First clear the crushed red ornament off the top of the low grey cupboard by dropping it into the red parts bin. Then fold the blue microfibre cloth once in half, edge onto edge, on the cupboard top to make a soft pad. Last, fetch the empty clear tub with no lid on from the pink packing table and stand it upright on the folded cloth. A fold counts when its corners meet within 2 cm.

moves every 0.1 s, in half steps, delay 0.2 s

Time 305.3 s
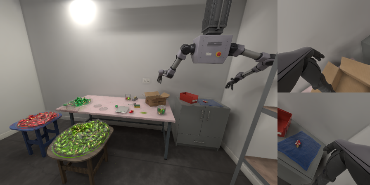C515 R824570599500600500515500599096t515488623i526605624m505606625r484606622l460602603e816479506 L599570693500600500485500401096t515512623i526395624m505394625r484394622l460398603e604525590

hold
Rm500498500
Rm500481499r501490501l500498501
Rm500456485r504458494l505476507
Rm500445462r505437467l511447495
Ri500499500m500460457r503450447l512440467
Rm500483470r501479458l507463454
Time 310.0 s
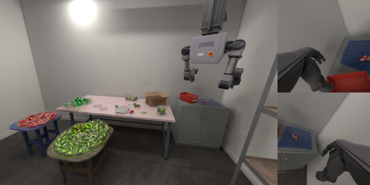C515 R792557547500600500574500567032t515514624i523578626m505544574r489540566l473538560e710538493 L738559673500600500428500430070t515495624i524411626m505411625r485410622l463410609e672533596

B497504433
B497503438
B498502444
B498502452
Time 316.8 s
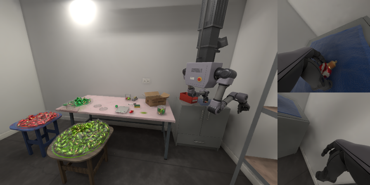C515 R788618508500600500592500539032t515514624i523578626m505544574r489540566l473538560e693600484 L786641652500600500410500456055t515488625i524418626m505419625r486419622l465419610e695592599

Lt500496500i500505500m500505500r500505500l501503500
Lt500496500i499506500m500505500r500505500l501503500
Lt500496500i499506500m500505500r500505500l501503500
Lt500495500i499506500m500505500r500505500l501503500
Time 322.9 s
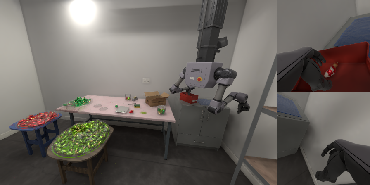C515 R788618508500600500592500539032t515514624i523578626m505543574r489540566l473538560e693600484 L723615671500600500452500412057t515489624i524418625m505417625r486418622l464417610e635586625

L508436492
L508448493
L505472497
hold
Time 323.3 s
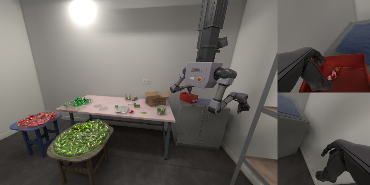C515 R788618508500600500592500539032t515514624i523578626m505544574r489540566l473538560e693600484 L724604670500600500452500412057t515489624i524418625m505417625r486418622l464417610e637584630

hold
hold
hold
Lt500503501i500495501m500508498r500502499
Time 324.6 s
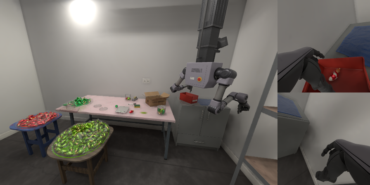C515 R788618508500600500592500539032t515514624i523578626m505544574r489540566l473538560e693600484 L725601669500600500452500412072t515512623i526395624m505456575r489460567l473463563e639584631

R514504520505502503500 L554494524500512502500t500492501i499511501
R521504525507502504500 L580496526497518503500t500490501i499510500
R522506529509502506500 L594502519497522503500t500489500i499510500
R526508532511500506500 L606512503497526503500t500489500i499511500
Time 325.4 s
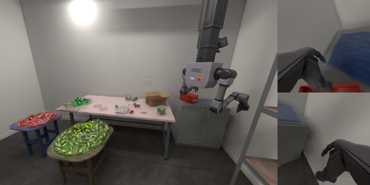C515 R796621520493599512593502537032t515514624i523578626m505544574r489540566l473538560e703600490 L757603671495600497429494430039t515491624i524418626m505456574r489460566l473462560e680591620

R531510544514502509500 L594536453502530500500t500497500
R532510542514502509500 L591536450502530500500t500497500
R531510544515502507500 L592536446504530501500t500497500i500505500r500500499l500500499
R531510544515504507500 L587536441504530499500t500501500i500501500r500499500l500500499
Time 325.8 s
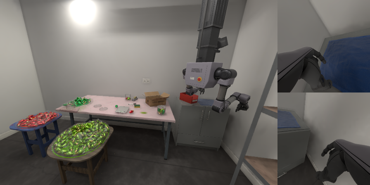C515 R802623528488597521593504536032t515514624i523578626m505544574r489540566l473538560e709600492 L775610663493600499417494445034t515488624i523421626m505456574r489460566l473462560e693590611

R529510543515504507500 L584536437504530499500t500499500i500499500l500500501
R528508541513502507500 L582532436504530499500l500500501
R528508539513502507500 L580530434507530497500t500499500
R527508535513502507500 L577530431507530497500r500501500
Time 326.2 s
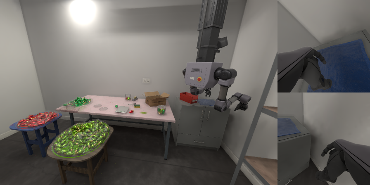C515 R809625539482593532594506535032t515514624i523578626m505544574r489540566l473538560e718598496 L795618649493600504406495467032t515486624i523422626m505456574r489459566l473462560e708585599

R522508531511502506500 L573528428507530497500
R520508529509502504500 L568524431507528495500
R520506529509502504500 L559520437507526495500
R517506524509502504500 L547516445507522497500
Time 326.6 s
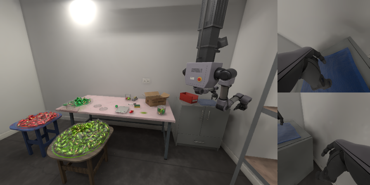C515 R814626546479589540594507534032t515514624i523578626m505544574r489540566l473538560e724596499 L811624634497599510401498488032t515486624i523421626m505456574r489460566l473462560e717579592

R514504520507502504500 L539512455504518499500
R508502510 L520506476
L505502495500502498500
hold
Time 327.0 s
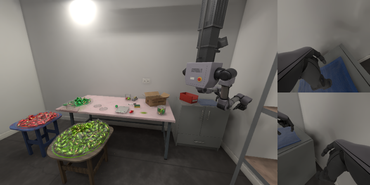C515 R817627550477587544594508533032t515514624i523578626m505544574r489540566l473538560e727595500 L819626625499599514400499501032t515486624i523421626m505456574r489460566l473462560e722575589

hold
B501501500
B503507498
B507516496
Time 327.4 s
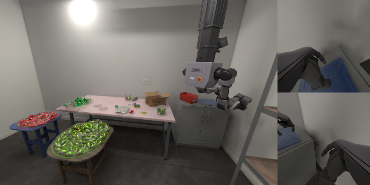C515 R817627550477587544594508533032t515514624i523578626m505543574r489540566l473538560e728595500 L819627625500599514400500501032t515486624i523421626m505456574r489460566l473462560e722575588

B512526493
B517536490
B520544487
B523551486
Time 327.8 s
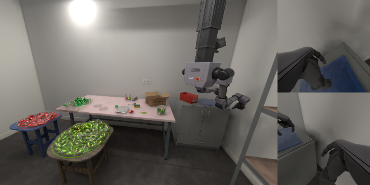C515 R818627558478587545595508531032t515514624i523578626m505543574r489540566l473538560e727595510 L822627633500599514400500503032t515486624i523421626m505456574r489460566l473462560e724575599

B526557484
B528561483
B529562483
B529562483
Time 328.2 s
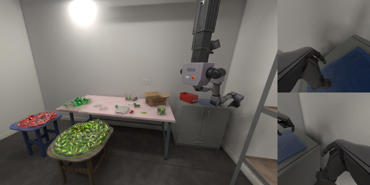C515 R820627575480587546596508528032t515514624i523578626m505543574r489540566l473538560e727595526 L826627649500599514400499507032t515486624i523421626m505456574r489460566l473462560e726575615

B527559483
B526556484
B523550486
B520544488
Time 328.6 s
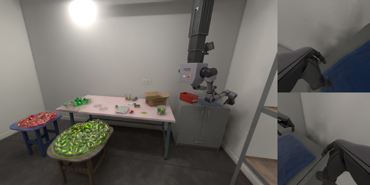C515 R823627599482587547597508522032t515514624i523578626m505544574r489540566l473538560e729595559 L834626673501599514401499512032t515486624i523421626m505456574r489460566l473462560e733575647

B516536490
B512527493
B508516495
B503507498
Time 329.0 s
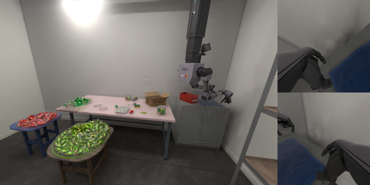C515 R826627611484587547598508520032t515514624i523578626m505544574r489540566l473538560e730595572 L839626685502599514401499515032t515486624i523421626m505456574r489460566l473462560e737575661

hold
hold
hold
hold
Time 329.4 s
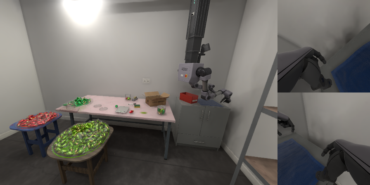C515 R826627613484587547598508519032t515514624i523578626m505543574r489540566l473538560e730595576 L839627686502599514401499516032t515486624i523421626m505456574r489460566l473462560e738575665

hold
hold
R503516503 L504516501
R510534508 L510534502
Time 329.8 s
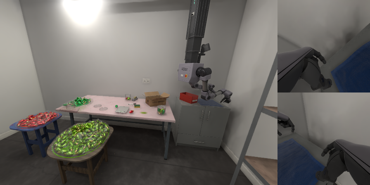C515 R826627613484587547598508519032t515514624i523578626m505544574r489540566l473538560e730595576 L840627686502599514401500516032t515486624i523421626m505456574r489460566l473462560e738575665

R514548511 L513548505
R516552512 L515550505
R512550509 L510548502
R507542506 L508542502
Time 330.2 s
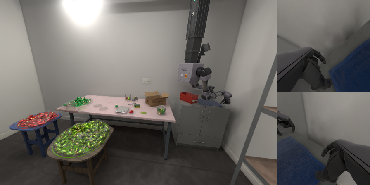C515 R828635615483587547598508519032t515514624i523578626m505544574r489540566l473538560e732595577 L842634687501599514401499516032t515486624i523421626m505456574r489460566l473462560e740573666

R502534502 L504532499
R500524500 L500524500
R500512500
hold
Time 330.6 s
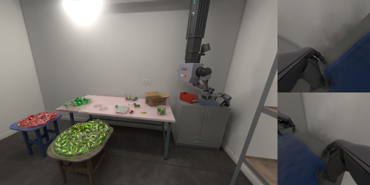C515 R830643616484586548598508519032t515514624i523577626m505543574r489540566l473538560e734594577 L843642687502599514401500516032t515486624i523422626m505456574r489460566l473462560e745567669

Rt499501500i500503500
Ri500504500 Lt500498500i500497500
Rt499503500i500500501 Li500500501
R492506498t499506500i499497501 L492508500t500495500i500504500
R490504498i499496500 L489504502
R488504497t499505500i499494500 L485504501t500495500i499505500
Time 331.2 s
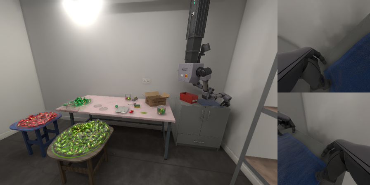C515 R831643616484586548598507519032t516513624i523576625m505543574r489540566l473538560e734594577 L844642687502599514401500516032t515487624i523424625m505456574r489460566l473462560e745567669

R488506497t499505500i499494500 L485504501t500496500i499504500
R488504497t499504500i499495500 L490504500t500496500i499504500
R488506497t499504500i499493500 L490504500t500497500i499505500
R488506499t499504500i499493500 L488504499t500496500i499505500
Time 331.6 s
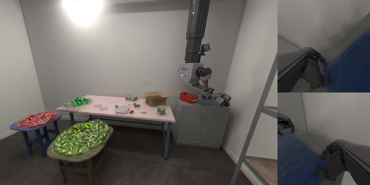C515 R829643615484587548598507519023t516520625i523571626m505543574r489540566l473538560e732594577 L842642687502599514401500516023t515480624i523429626m505456574r489460566l473462560e743570669

R488506497t499504500i499493500 L488504499t500497500i499505500
R486506497t499505500i499492499 L488506499t500497500i499505500
R488506497t499504500i499492499 L490506500t500497500i499505500
R488506499t499504500i500493499 L490506500t500497501i499506500
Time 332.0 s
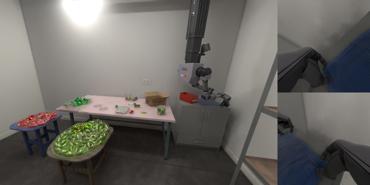C515 R828643615484587548598507519015t516525624i522565626m505543574r489540566l473538560e731595577 L841642687502599514401500515016t515476624i522433626m505456574r489460566l473462560e741571668

R488506499t499504500i500495500 L487506501t500497500i499506499
R488506499t499504500i500495500 L485506501t500496500i499507499
R488506499t498504500i499495500 L487506501t500495500i499506500
R488504499t498504500i499494499 L489504502
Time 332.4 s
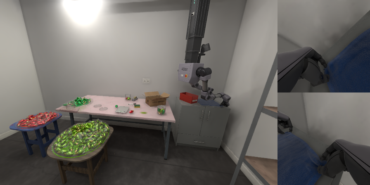C515 R827643615484587547598508519005t517530624i521556626m505543574r489540566l473538560e730595577 L840642688502599514401500515010t515472624i522439626m505456574r489460566l473462560e740573668

R488506499t498504500i499494499 L487504501t500496500i499505500
R488506499t498504500i499494498 L487506501t500495500i499507499
R488506497t498505500i499494498 L488506499t500496500i499507499
Rt499506500i500498499 Lt500496500i499507498
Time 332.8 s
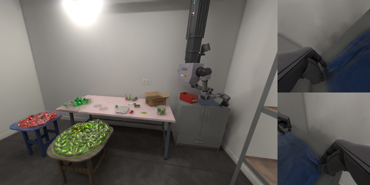C515 R826642615484587547598508519000t516535624i521553626m505543574r489540566l473538560e729596577 L838642688502599514401500516002t515466624i521444626m505456574r489460566l473462560e738575668

Rt499505499i499493498 Lt500495500i499507498
Rt500512495i499483493m500500497r500500498l500500498 Lt501494500i500503499
Rt501520491i498474488r500500497 Lt501495499i499506498l500500499
Rt501523490i498473487m500500497r500500497l500500497 Lt502486495i499515494m500500498r500499498l500500498
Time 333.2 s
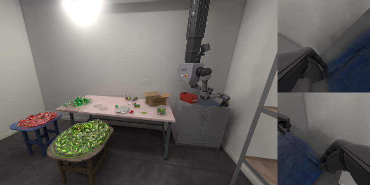C515 R825642614484587548598508519000t517538625i521555627m505543574r489540566l473538560e728596576 L838642688502599514401500515000t514464625i521447626m505456574r489460566l473462560e737576667

Rt501523491m500500497r500500497 Lt503477491i498523489m500500497r500500497l500500497
Ri498475488m500500497r500500497l500500498 L494504501t503474490i498526488m500500497r500500497
R492500500500494498500m500500497r500500497l500500498 L493498503493500503500m500500497r500500497l500500498
R489492502501486494500m500500497r500500497l500500498 L491488504487500501500m500500497r500500497l500500498
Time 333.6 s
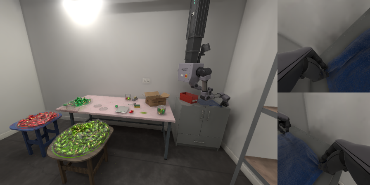C515 R825642615484587548598508519000t517537625i521552626m505544570r489540562l473538557e728596576 L838642688502599514401500515000t514463625i521449626m505456572r489460564l473462558e737576667

R487478503502476492500m500500497r500501497l500500498 L484470507484500500500m500500497r500500497l500500498
R483464502504472491500m500500497l500501498 L476458507483500502500m500500497r500500497l500500498
R476452505504470493500m500500497r500501498l500501498 L472450508487500501500m500500497r500499497l500500498
R468448507503470497500r500501498l500501498 L468450505492502500500m500500497r500499497l500499498
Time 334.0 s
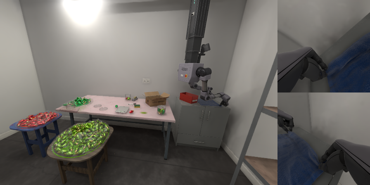C515 R823639615482587546595503531000t516537625i521552626m505544566r488541558l473538554e728596574 L835638688501600505401500515000t510461624i521451625m505456568r489460560l473462555e734578669

R468452507502476498500m500501498r500501499 L468460505m500500497l500499498
R472460504500480500500r500502499l500501499 L474466505500500502500r500499499l500499498
R483476502l500501499 L485480503m500499498r500499499
Rl500501499 Lr500499499l500499499
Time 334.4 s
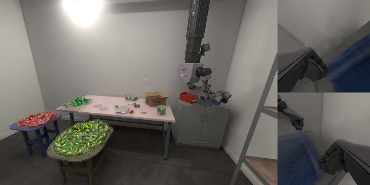C515 R816629616476587544588499548000t516537625i521552626m505544563r488542556l473539552e727597573 L829628689501600500401501516000t510460624i521451625m505456564r488459557l473462553e729583669

Lr500499499
Ll500499499
hold
hold
B499500500
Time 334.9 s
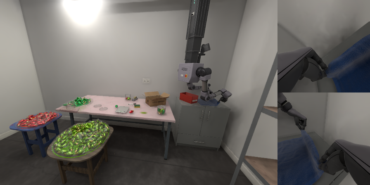C515 R815627617475587543586500551000t516537625i521552626m505545563r488543556l472540551e727597573 L827626690500600500401500516000t510460624i521451625m505455563r488457556l472460551e728583669

B492503500
R498500498500498500500 B480508500
B466514501
B455518501
B448521501
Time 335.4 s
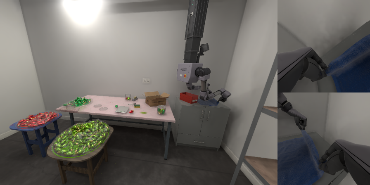C515 R810627617474587542586500552000t516537625i521552626m505545563r488543556l472540551e723597573 L823626690500600500401500516000t510460624i521451625m505455563r488457556l472460551e725583669

B444523500
B446522500
B452520500
R502500500 B463515501
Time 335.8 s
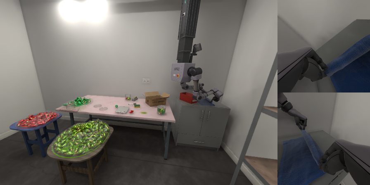C515 R785627620474587542586500552000t516537625i521552626m505545563r488543556l472540551e701597576 L798626694500600500401500515000t510460624i521451625m505455563r488457556l472460551e702583672

B476510501
B490504500
hold
hold
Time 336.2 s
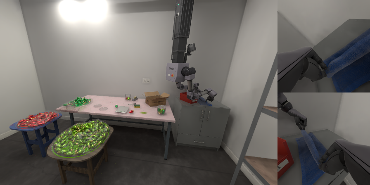C515 R769627623474587542585500552000t516537625i521552626m505545563r488543556l472540551e683597579 L782627696500600500401500515000t510460624i521451625m505455563r488457556l472460551e684583675

hold
hold
hold
hold
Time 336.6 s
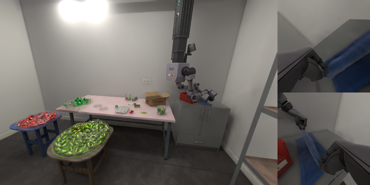C515 R770627623474587542585500552000t516537625i521552626m505545563r488543556l472540551e683597579 L783626696500600500401500515000t510460624i521451625m505455563r488457556l472460551e684583675

R486510507 L493512505
R471522512 L484526509
R462534514 L475534511
R467538511 L474536509
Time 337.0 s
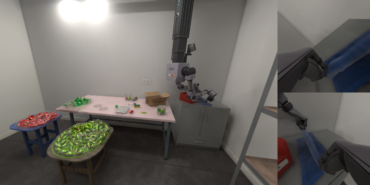C515 R768629624474587542585500552000t516537625i521552626m505545563r488543556l472540551e680597580 L781629697500600500401500515000t510460624i521451625m505455563r488457556l472460551e683584675

R474538507500494500500 L479532504
R479534504500490500500 L483530502
R485524501500488500500 L487524501
R493514503500490500500 L489518502
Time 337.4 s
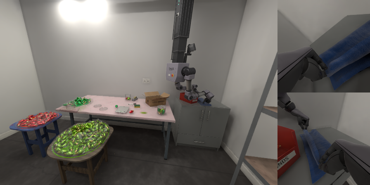C515 R761637626473587541584500555000t516537625i521552626m505545563r488543556l472540551e675598581 L777636698500600500401500515000t510460624i521451625m505455563r488457556l472460551e678587676

R498506502 L494510501
hold
hold
Ri498476488 L498500502t507478491
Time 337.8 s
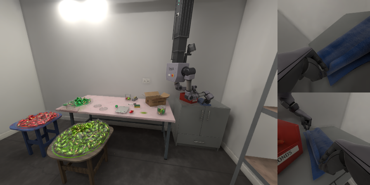C515 R760639626471587540581500559000t516537625i521552626m505545563r488543556l472540551e676598581 L775638698500600500401500515000t510460624i521451625m505455563r488457556l472460551e677588676

R498500500t501514494i499485493m500500502r500499502l500499502 Lt506487495i499513494m500501503r500501502l500500502
R496500501t500498499i501504499m500498507r500497506l501498505 L496500501t505503499i501493500m500502507r500501505l501502505
R494500501t500487500i502519501m500499507r500498506l500499506 L494500501t505515500i502480501m500501507r500500507l501503506
R492500500t500485500i502518499m500500506r500498507l500500506 L489500502t505517501i502479500m500500506r500500507l500502507
R489500502i501514499m500500506r500499505l500499504 L487500501t503515501i502484500m500500506r500501505
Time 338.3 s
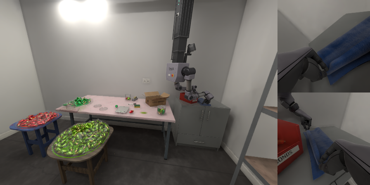C515 R760639626471587540581500559000t516537624i521553626m505544565r488542558l473539553e675598581 L775638699500600500401500515000t510461624i521450625m505456566r488458558l472461553e676588676

R487500503t499495500i500504499m500500504 L485500503t500506500i500495499m500500504r500502503
R485500503 L483500502t500501500i500499500
R481500502i500499500 L479500502i500501500
R481500502t500501500i500499500 L477500501
